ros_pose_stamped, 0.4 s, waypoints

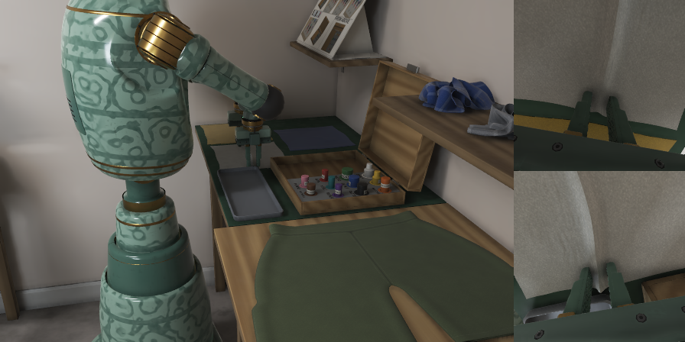R 375 65 14, 0 0 -100, 98 -21 0, 21. L 419 266 14, 0 1 -100, -98 22 0, 21. Base. Camera -202 -1395 630, 35 86 -38, 93 -38 -1
right_pose: {position: {x: 0.3755, y: 0.0650, z: 0.0136}, orientation: {x: 0.779, y: 0.627, z: 0.000, w: 0.001}}
right_gripper: {position: 0.0209}
left_pose: {position: {x: 0.4186, y: 0.2660, z: 0.0135}, orientation: {x: -0.625, y: 0.780, z: 0.001, w: 0.002}}
left_gripper: {position: 0.0214}
base: {forward: 0.0000, left: 0.0000, turn_left: 0.000}

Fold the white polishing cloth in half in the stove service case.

right_pose: {position: {x: 0.3755, y: 0.0640, z: 0.0103}, orientation: {x: 0.779, y: 0.627, z: 0.002, w: 0.002}}
right_gripper: {position: 0.0147}
left_pose: {position: {x: 0.4179, y: 0.2671, z: 0.0102}, orientation: {x: -0.626, y: 0.780, z: 0.001, w: 0.000}}
left_gripper: {position: 0.0153}
